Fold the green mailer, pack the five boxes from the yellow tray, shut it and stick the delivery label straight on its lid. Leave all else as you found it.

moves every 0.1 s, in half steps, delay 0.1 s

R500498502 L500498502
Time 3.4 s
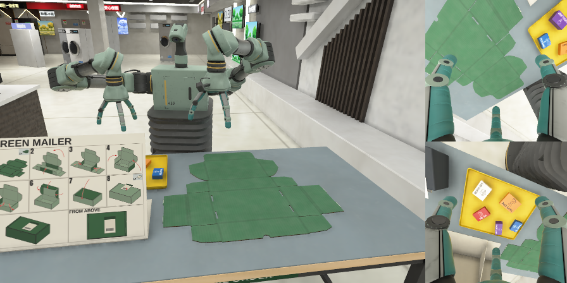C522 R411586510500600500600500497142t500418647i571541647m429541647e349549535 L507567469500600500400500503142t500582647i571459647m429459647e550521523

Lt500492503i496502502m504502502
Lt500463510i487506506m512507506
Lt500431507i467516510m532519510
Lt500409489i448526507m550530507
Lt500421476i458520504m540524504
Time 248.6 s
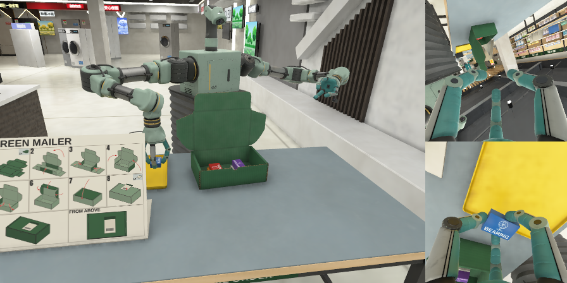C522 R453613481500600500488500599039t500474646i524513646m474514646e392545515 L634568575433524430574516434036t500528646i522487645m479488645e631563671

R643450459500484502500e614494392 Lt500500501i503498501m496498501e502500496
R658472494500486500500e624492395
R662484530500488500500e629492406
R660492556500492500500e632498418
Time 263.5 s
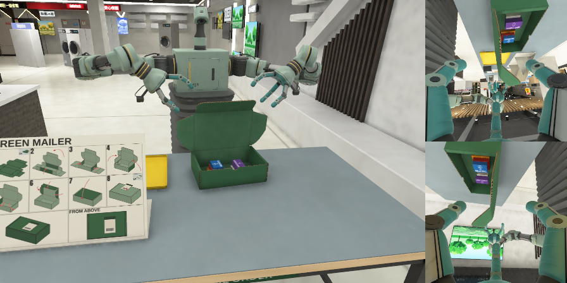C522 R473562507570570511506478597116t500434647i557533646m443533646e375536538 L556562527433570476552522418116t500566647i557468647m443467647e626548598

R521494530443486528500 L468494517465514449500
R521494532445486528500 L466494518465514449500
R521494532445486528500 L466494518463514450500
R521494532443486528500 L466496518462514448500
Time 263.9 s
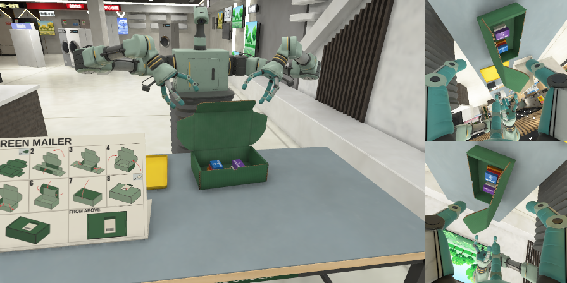C522 R477561511558581491499512599116t500434647i557533646m443533646e377529537 L551561530454581465546488412116t500566647i557468647m443467647e624541595

R521496532443486528500 L468496517462514448500
R521496532443486528500 L468496517464514447500
R521496530443486528500 L468496517465514449500
R521498530443486528500 L468498517465514449500
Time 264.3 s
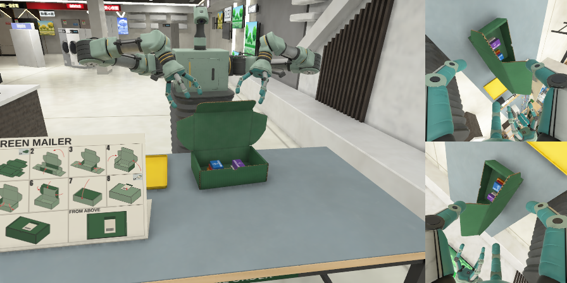C522 R480561515545583467486543589116t500434647i557533646m443533646e384520534 L546561532476583449530457415116t500566647i557468647m443467647e621533589

R523502526447486528500 L467502513467516449500
R526508519453484531500 L466508505473516449500
R530522503463488528500 L471522489478514458500
R532540481472492517500 L481542468479508472500
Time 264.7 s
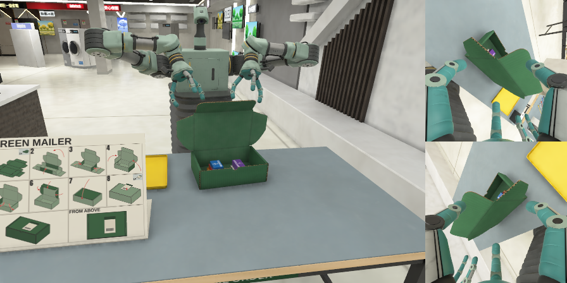C522 R484563518535577447469563571116t500434647i557533646m443533646e396511530 L541563532495577436507437423116t500566647i557468647m443467647e613523580

R527544473481496506500e548512473 L490544463484504485500
R516530480e522516484 L495530474
Re510506495 L497510490496500498500
R500500504498500498500
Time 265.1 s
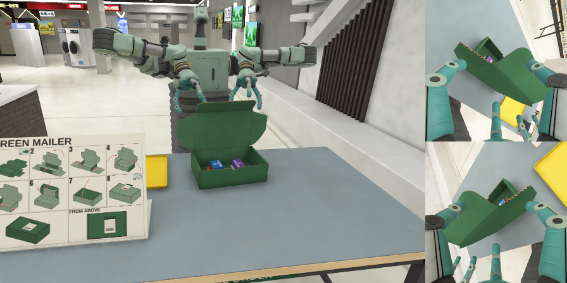C522 R488569513534574441466568565116t500434647i557533646m443533646e402512527 L540569526498573431502431427116t500566647i557468647m443467647e610526576

L499498506
hold
hold
R500498500
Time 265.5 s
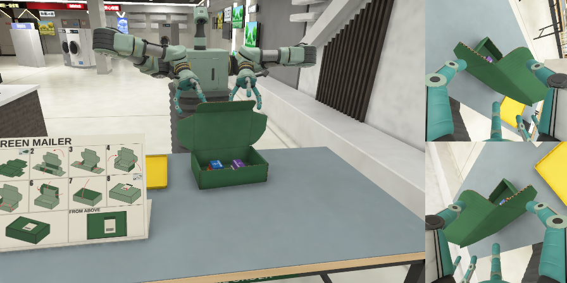C522 R488569514534573441467568565116t500434647i557533646m443533646e403512527 L540569527498572431502431428116t500566647i557468647m443467647e610526576

hold
R502506496 L500506496498500500500
R509520487496500498500 L498520484
R513526473502500504500 L501526468506500499500
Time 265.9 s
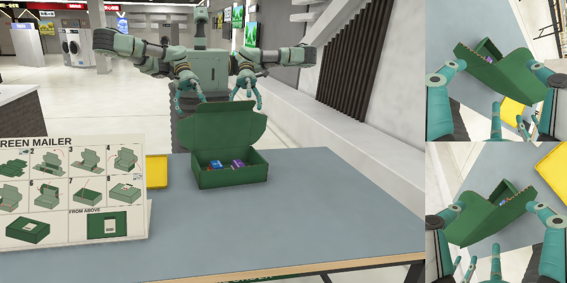C522 R488570513534573441467569565116t500434647i557533646m443533646e403513526 L540570526498572431502431428116t500566647i557468647m443467647e610527575

R516518460519500510500 L506520457524500500500
R513508452536502516500 L511508453540500502500
R510504457546502519500 L512504457551500505500
R508508465548502521500 L508508465553498507500
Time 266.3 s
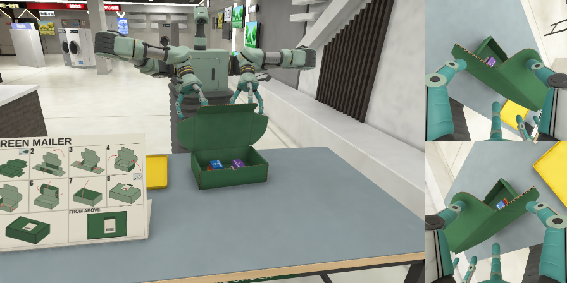C522 R490573505528584453463554575116t500434647i557533646m443533646e405515524 L541573518498584446502446416117t500567647i557468647m443467647e608529573

R509514471548500521500 L507516471553498505500
R506526483536502516500 L502528484538498500500
R500540504513502513500 L498540502518498494500t500498500
R496540517497502508500 L496540517501498492500
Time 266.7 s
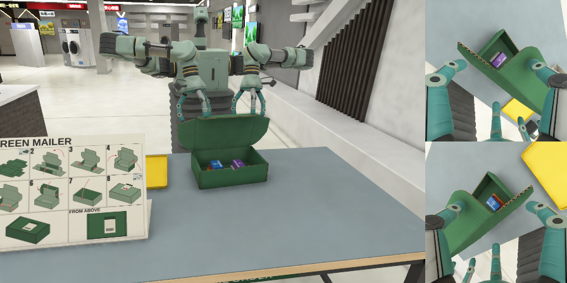C522 R491578502518595473459532585117t500433646i557533646m443533646e411515522 L542578515498594467504467406117t500568646i557468647m443467647e604529569

R496526519 L496526519t500497500
Rt500503500 Lt500496500
R498502504498500500500
Rt500503501 Lt500495501
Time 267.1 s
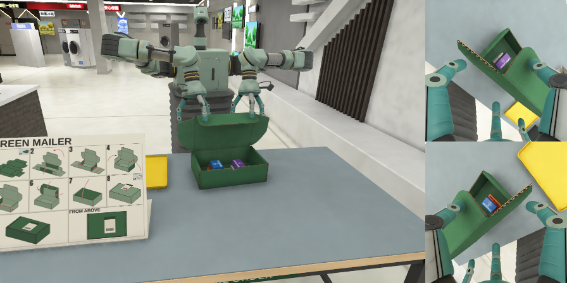C522 R491581504516594469458535584117t500433646i557533646m443533646e412516522 L542581517500594465503465406117t500568646i557468647m443467647e604530568

Rt500503501
L500500502t500495501
Rt500503501
hold
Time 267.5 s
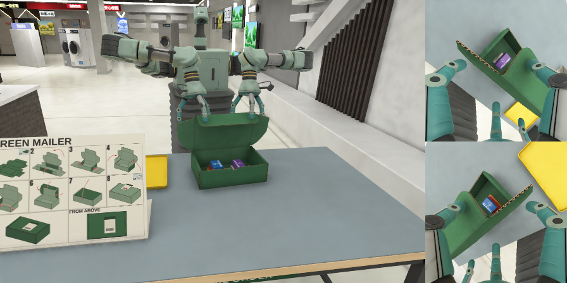C522 R491581504516594469458535584116t500434647i557533646m443533646e411516522 L542581517500594465503465406116t500567646i557468647m443467647e604530568

R498500502500498500500t500501500i496497500m504498500 L500500502498502500500t500498501i496502500m503502500
R496504498491490495500i489494500m511494500 L504504502490508501500t500499501i489506500m510505500
R492510497483482488500t500500499i489494500m511494500 L508508503480518502500m510505500
R492512497478476482500t500501500i499500500m501500500e447528509 L510512501472524505500t500499500i490505500m510505500
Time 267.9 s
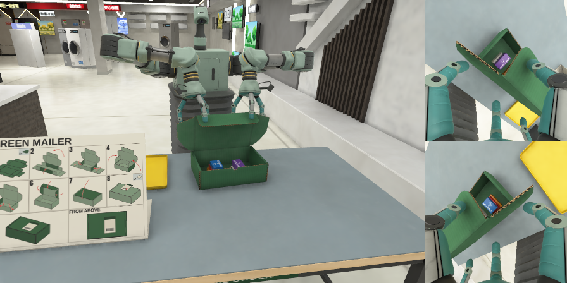C522 R490582503520592466455540580104t500433646i549528646m451528646e409518522 L542582517498592461499460408105t500567647i549472647m450471647e606531570

R492512497477474476500t500508501i496498501m504498501 L510512501469526509500i495502500m504502500
R496512496479474470500i497498501 L508512499465526516500i497502500m504503500
R498512496482476464500t500511501i493495500m507496500 L506512497466524522500t500491501i493505500m507504500
R502514496486480461500t500511500i493494499m507496499 L501514494467520528500t500491501
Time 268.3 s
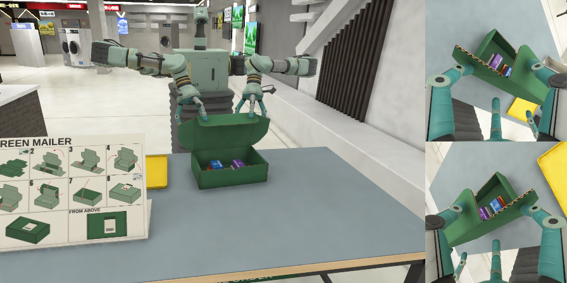C522 R490584502540582459453557567097t500436647i546528647m455526647e397526525 L543584516485582445490444418097t500567646i543473646m456475647e615541579

R506514495488486461500t500511500i493495499 L497512490471514529500t500488500i491507499m508505499
R510512497490492463500t500510500i494495500m504497500 L491510491473508531500t500488500i491507499m507504499e527566551
R514512499494496464500 L489510491477504528500t500488500m506504499e520554542
R516508496499502472500 L487508491484498524500e508544523
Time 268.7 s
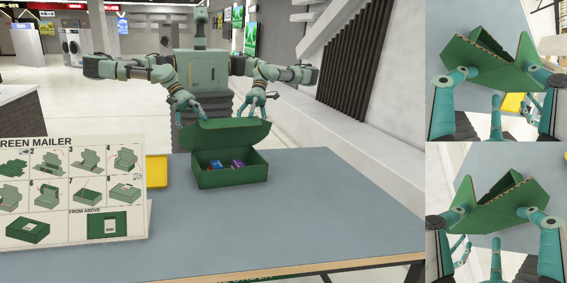C522 R492586502559568457463570561084t500442647i539524646m460523646e387538528 L542586514469569434497430429077t500559647i534479645m465480646e621552588

R516504496506508479500t500511500i495495500m505497500 L489504489494492519500
R519498492511514485500t500509499m505497499 L488496485502486520500t500494500i510495501m491495501
R521498490515518486500t500508499m504498499 L488498481508482519500t500495500
R515498490513514491500t500499500i508504500m493504500 L492498485508486515500t500495500
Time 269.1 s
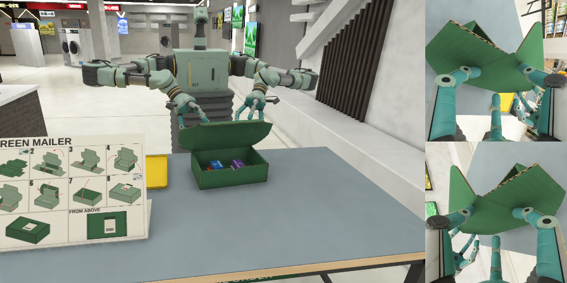C522 R495586500563564456475571566069t500453646i535520646m465520646e388543528 L540586512466564431510430430077t500550647i537478646m460477647e620556588

Rt500497501 L495500490t500498500i508496501
Rt500496501i509505501 Li507497501
Lt500501500i504498501
Ri502501500 Li504498500
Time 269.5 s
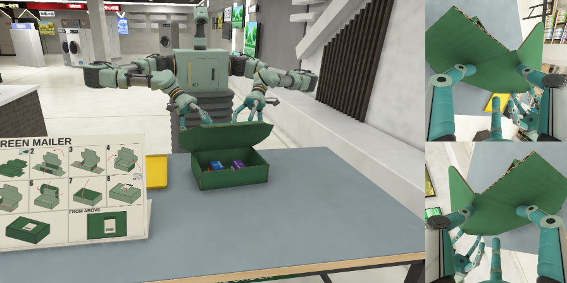C522 R496586499563564456479569570084t500450647i543525647m457524646e388543527 L539586510466564432515432429083t500550647i543475647m457475647e619557587

R500498502 L500498502
R500498500502500500500i499500500 L500498500502500500500i502499500
R506502483514502503500i499500500 L504502481513498505500i501500500
R512504465527504505500 L508504463525496508500i500501500
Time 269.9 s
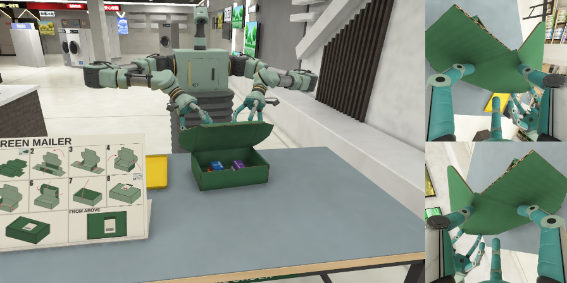C522 R496587499563565457479567571084t500449647i543525647m457525646e389543527 L540586510466565433515433427085t500551647i545474647m457475647e619556586

R514502464525504506500t500500499 L506504463525496508500i499501500
L504502478
R504498496 Lt500499500
hold
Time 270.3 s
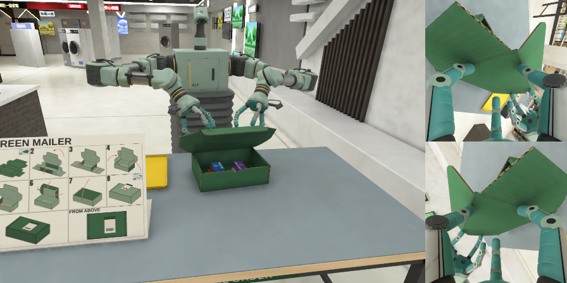C522 R498588494560571464478558578084t500449646i543525647m457525646e392541525 L541588505464571440518442421085t500551647i544475647m457475647e617555583

Lt500499500
hold
hold
R496484517t500497500i503501500m497502500 L495486515t500502500i502498500m496498500
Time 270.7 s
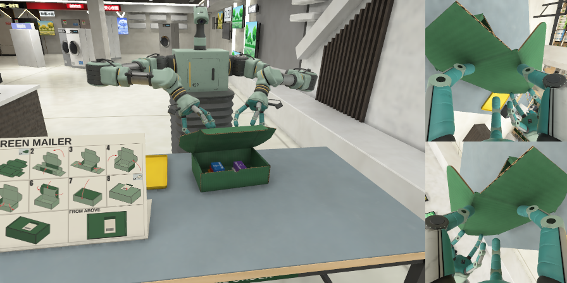C522 R498587494560571464478558578084t500449646i543525647m457525646e392541525 L541587505465571439518442421085t500550647i544475647m457475647e617555583

R491470533t500491500i509505500m491505500 L491470531t500510500i508495500m491495500
R486454544497502506500 L491456545499498494500t500512500
R483452546491504513500 L493450547498498484500t500512500
R482452540485506526500t500497501e526428495 L496452545497494470500t500505500
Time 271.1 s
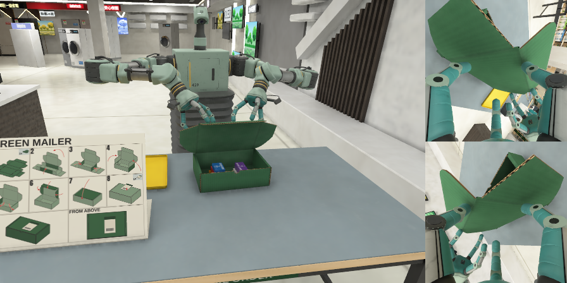C522 R496581500558572462477559577102t500441646i551530647m449529647e391536526 L539582511467572439517441421104t500562647i551470647m449471647e618550583

R481456534477506534500m499501500 L500454538496494460500t500499500
R481456530474508539500 L504456536495492452500t500497500
R481458528472508541500t500501500 L505458534497490450500
R481458528472510543500 L505458534497490448500
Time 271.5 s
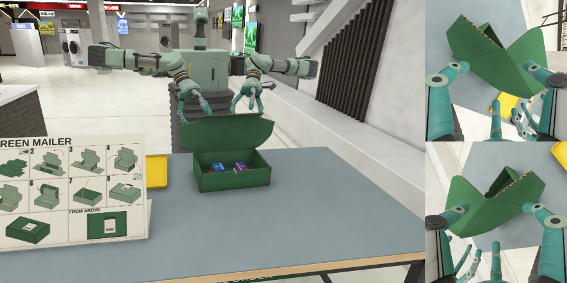C522 R492575505541576449468564570104t500440647i552530647m448530647e399522525 L541575517489576436505436423104t500561647i552470647m448470647e613536577

R481462526472510541500 L503460534497490452500
R486472520481506530500 L502470524497494466500
R491484511489504515500 L501484514498496482500
hold
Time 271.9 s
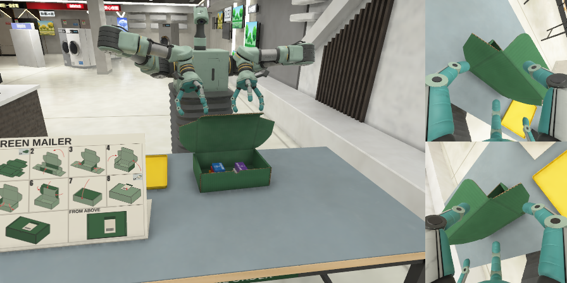C522 R489570508524575438458565563104t500441647i552530647m448530647e409509525 L542570521508575434494435425104t500560647i552470647m448470647e606522572

hold
hold
hold
hold
hold
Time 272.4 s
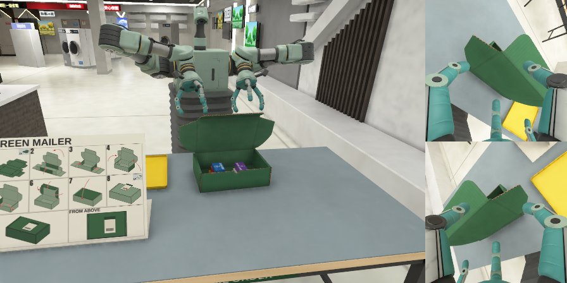C522 R489570508524575438458565563104t500441647i552530647m448530647e409508525 L542570521509575435494435424104t500560647i552470647m448470647e605522572

R502498504 L498498504
R502498504
R502498504
hold
hold
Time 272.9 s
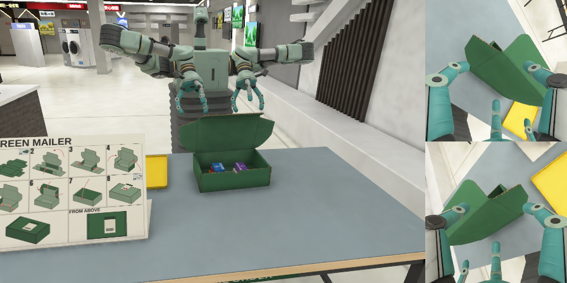C522 R489570508524575438458565563104t500441647i552530647m448530647e410508525 L542570521509575435494435424104t500560647i552470647m448470647e605522572

hold
R507502485510502503500 L506502479510502501500
R515508468521504506500 L514506456521504504500
R521512452527508507500 L520512440529506505500e506520499
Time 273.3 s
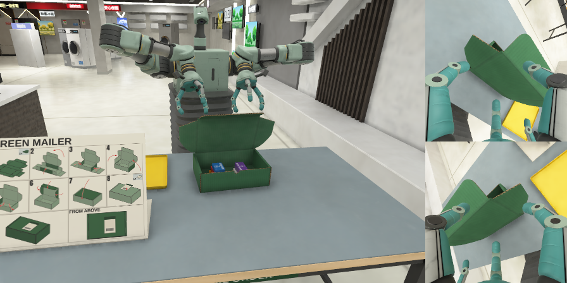C522 R490570506522578442458562567104t500441647i552530647m448530647e410509525 L542570519508578438493439421104t500560647i552470647m448470647e606523572

R523514449529508509500 L522514435531506505500
R517520452530504515500 L518520444532506501500
R512524459528500521500 L513524454534504495500
R505528467529498529500 L509526467537504484500
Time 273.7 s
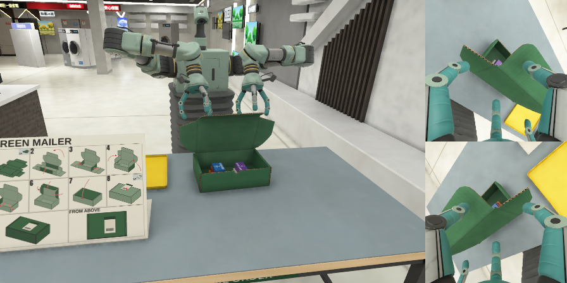C522 R493574497513589456456545578104t500440647i552530647m448530647e416511522 L546574508506589455491455411104t500560647i552470647m448470647e604525569

R500526480523498532500 L504526481534502478500
R495530507502498524500 L501530508512502479500t500499500
R489534531479498510500 L495534533486502483500
R487534552461496496500 L493534553463504488500
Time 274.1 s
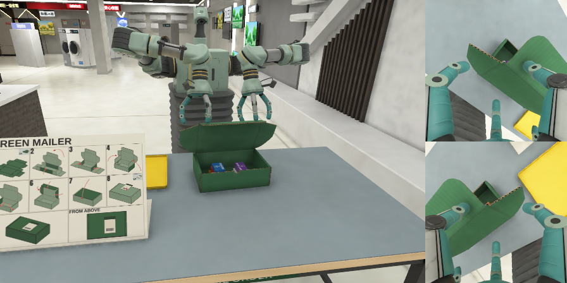C522 R492580496500592460449534579104t500440647i552530647m448530647e423511521 L547580508516592464485466407104t500561647i552470647m448470647e598523565

R486528558455494489500e502500500 L492530557455506493500t500498500
R490518541467496489500e504498500 L492520543465506495500
R496508522 L494510523482504500500
L497506506t500496500
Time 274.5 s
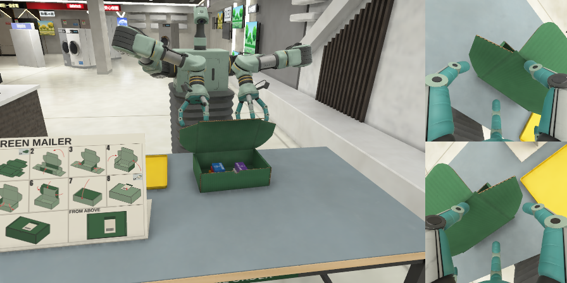C522 R491584503506581442450553569104t500440647i552530647m448530647e424510521 L546584515517581444481447417104t500561646i552470647m448470647e602525567

Lt500498500
Lt500500501
Lt500501500
hold
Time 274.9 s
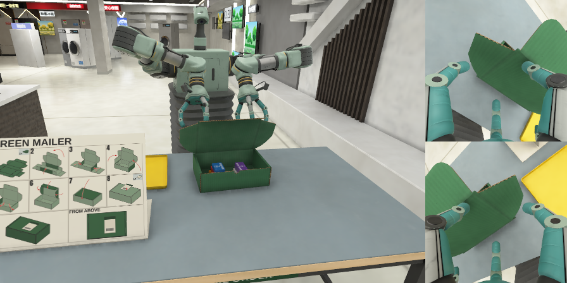C522 R491584503506581442450553569104t500440647i552530647m448530647e424510521 L546584515517581444481447417103t500559647i552470647m448470647e602526567

R498494504t500496500i504502500m496502500 L498494504t500506500i504498500m496497500
R497482508t500490500i509505500m491505500 L497480508t500513500i509495500m491494500
R495466513 L495464513t500514499
R496454519500500498500 L496452517t500512499
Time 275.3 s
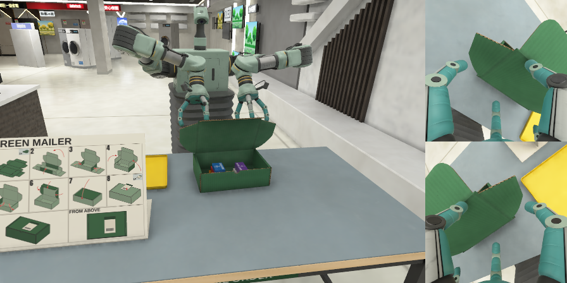C522 R491582504506582442450552569120t500432647i559534647m441534647e423508522 L545582515517581444481447417122t500570647i559466647m441466647e602524568

R496450517500500496500 L496450519500498502500t500502500
R499454508505502487500 L499454508499496514500t500497501
R501458494510506477500 L499460494500492524500
R504470483515508470500 L504470481501490532500t500497500
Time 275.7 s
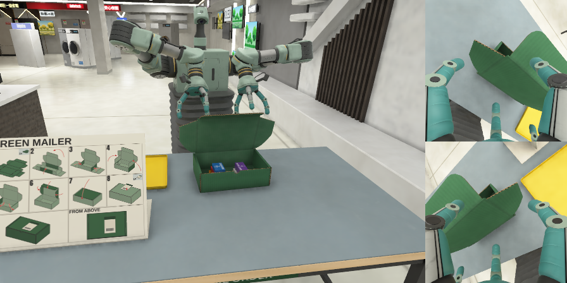C522 R490574505511582444454554570123t500430647i561535647m440535647e418506524 L545574517513582444486446417125t500571647i560465647m440465647e604521570

R506480477517510466500 L504478476502490536500
R506486475517510466500 L503484474500490538500
R507490473515510468500 L503488474500492536500
R509504473510506475500 L501504474499494526500
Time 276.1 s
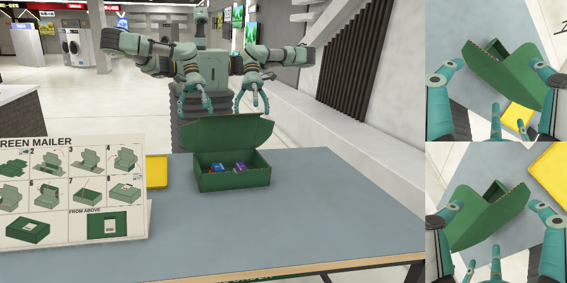C522 R492571501524584451469554578123t500430647i561535647m440535647e409513524 L545571512498584446503446416124t500570647i561465647m440465647e609528574

R511520473509504485500 L501522472502496518500
R513528467518502498500 L502530464515498511500
R510526459531500507500 L506528457531500507500
R509522451543498512500 L509522451545502505500
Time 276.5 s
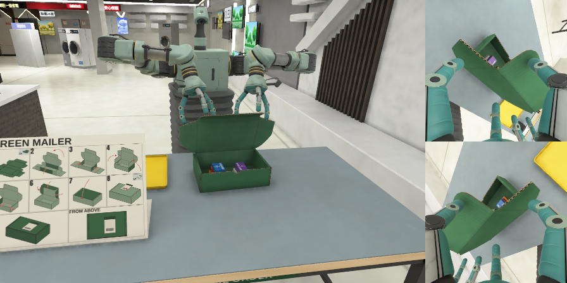C522 R494576495526588459473547584123t500430647i561535647m440535647e409519522 L545576506492587452509453412124t500570647i561465647m440465647e609533572

R507524449550498513500 L513524450553502507500
R505526453553500511500 L513526454555500510500
R504530461553500507500 L512530465552500515500
R499526488542498502500 L507528489538502516500
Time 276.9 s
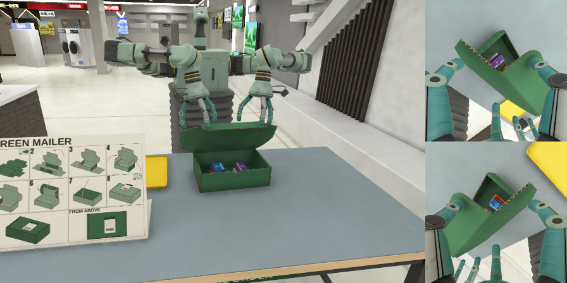C522 R495581488520597488470517594124t500430647i561535647m440535647e417522519 L548581499486597482510483402125t500571646i561465647m440465647e600532564

R495522515526494499500 L500522518521506512500
R492512543500488502500 L492512543500510500500
R492504559480484504500 L486504558485516487500t500497501
R493500565463480510500 L480500562471520475500
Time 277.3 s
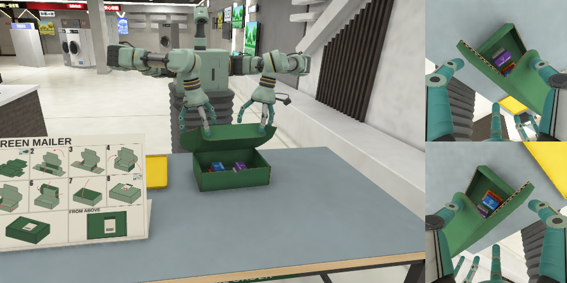C522 R494584492520598496465511593124t500429647i561535647m440535647e416524518 L547584503483598488505489401125t500571646i561465647m440465647e601534565

R494500563453480513500 L478500559465520467500
R496504555449480517500 L479506552462520464500
R497508549450482519500 L482510544460518462500t500498500
R498510542450482519500 L484512540462518462500
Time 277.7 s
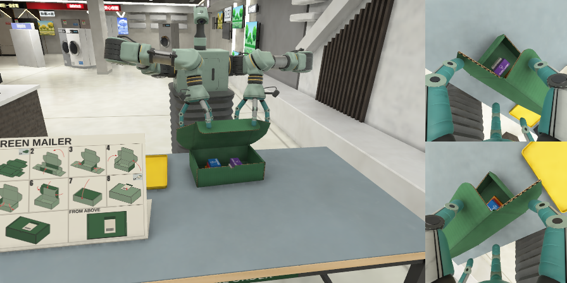C522 R493585501513594470452533582124t500429647i561535647m440535647e416517520 L544585512501594467490467406125t500571647i560465647m440465647e604530568

R498512540448482519500 L486512540462518462500
R496514539448482519500t500502500e573456505 L488514537462518462500
R495512535450484519500e583458506 L489514533462518464500
R496508524465488512500 L492510523473512475500t500496501
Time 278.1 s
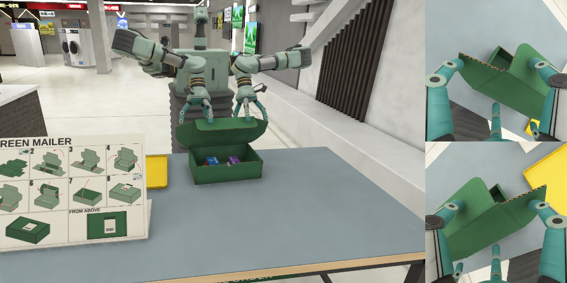C522 R492587506507582443440549563125t500429646i561535647m440535647e427510521 L543587517517582445471451418125t500572646i560464647m440465647e600525565

L495504513
hold
Lt500495501i500501500
hold
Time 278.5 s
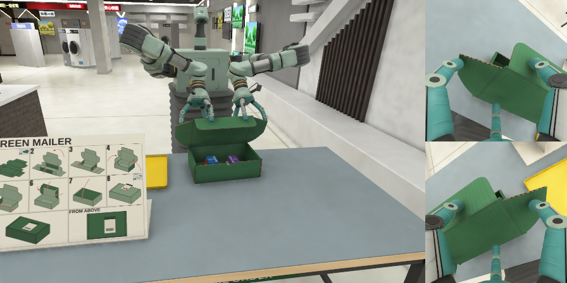C522 R492587507507577437438553558125t500429646i561536647m440535647e431508521 L542587518520577440467447422126t500572646i561464647m440465647e598524564

Rt500503501i499499500 Lt500495501
R496494504501504494500t500494501i507504500m493504500 L496494504501498508500t500504502i509497500m492496500
R493486507506510477500i510505500m491505500 L491484507496490522500t500505502i511495500m491495500
R487476509508516463500t500491500i508504500 L487476509494484537500t500507501i510495499
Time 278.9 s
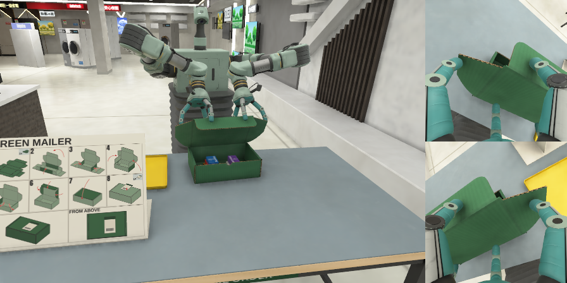C522 R492587508509578438441555560137t500424647i567539647m434538647e429509521 L542587519517578439471445422138t500576648i568461647m433461647e599525565

R485470510511518455500t500494499 L485472512491480545500t500505500i502498500
R485468508513520452500t500497499i499500500 L485468510493478549500t500504499i498500500
R486464505517520452500 L487466507495476549500t500502499
R492458501524518459500t500501500 L490458501505480548500t500501499
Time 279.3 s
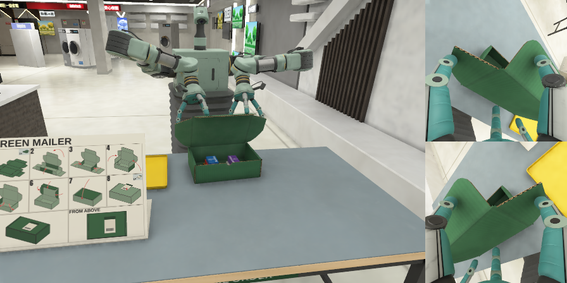C522 R490582509523578442465562570142t500419646i569540647m430540646e413515522 L539582520503578437497437422142t500581647i570460647m431460647e605531569

R495450492535514468500 L495448494519484544500t500499499
R501452490534508478500 L499450490522490536500
R501466494523504488500 L501466494516496522500t500499500
R502484500 L500486498
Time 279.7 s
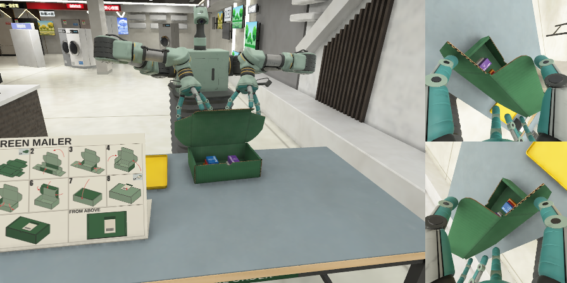C522 R490575508532583455479553582142t500420646i569540647m430540647e402518524 L538575519490583445516447417142t500580646i569460646m431460647e610534573

hold
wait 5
R498498500
hold
hold
